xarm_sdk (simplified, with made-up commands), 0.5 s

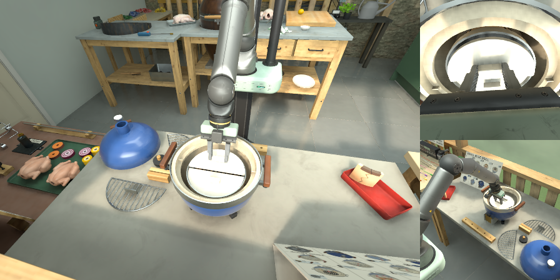R 685 6 160, 26 1 -96, -1 100 0, 44. Base. Camera 1109 106 644, -70 -21 -68, -25 97 -4
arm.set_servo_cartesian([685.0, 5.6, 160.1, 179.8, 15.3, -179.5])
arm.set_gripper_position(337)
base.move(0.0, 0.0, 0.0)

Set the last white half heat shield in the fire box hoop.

arm.set_servo_cartesian([682.4, 6.2, 150.0, 179.8, 15.4, -179.5])
arm.set_gripper_position(259)
